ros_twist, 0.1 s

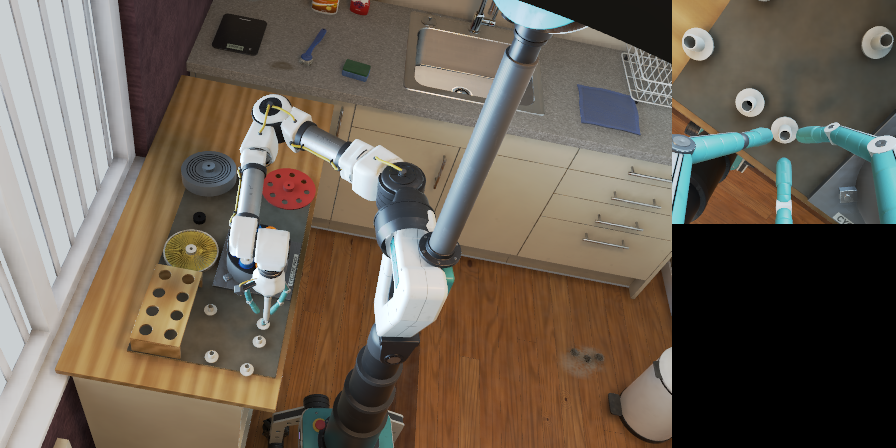R 306 -111 71, 0 0 -100, 0 -100 0, 27, tips 0 -19 199, 18 10 199, -17 10 199. Base. Camera 387 828 1610, -14 -62 -77, -99 5 14

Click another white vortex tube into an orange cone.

twist: {linear: {x: 0.000, y: 0.000, z: 0.000}, angular: {x: 0.00, y: 0.00, z: 0.00}}
gripper: {position: 0.027}
thumb: {thumb_x: 0.000, thumb_y: 0.000, thumb_z: 0.000}
index: {index_x: 0.000, index_y: 0.000, index_z: 0.000}
middle: {middle_x: 0.000, middle_y: 0.000, middle_z: 0.000}
cmd_vel: {linear: {x: 0.000, y: 0.000}, angular: {z: 0.00}}
